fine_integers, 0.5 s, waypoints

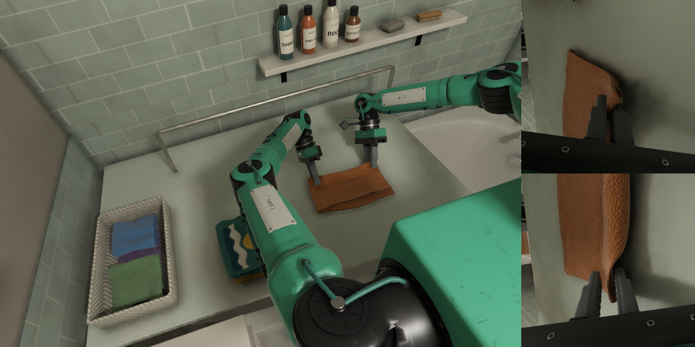R 602 -160 26, -64 20 -75, 77 16 -62, 17. L 605 43 28, -65 -5 -76, 76 -5 -65, 5. Base. Camera 5 320 820, 66 -10 -74, -29 -95 -13
60205,-15964,2602,-16552,-18084,3985,1691,60488,4349,2801,-18600,-18022,7439,528,0,0,0

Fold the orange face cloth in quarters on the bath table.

59458,-16102,3218,-16541,-18086,4000,3458,59691,4390,3478,-18596,-18019,7439,3640,-2,1,3
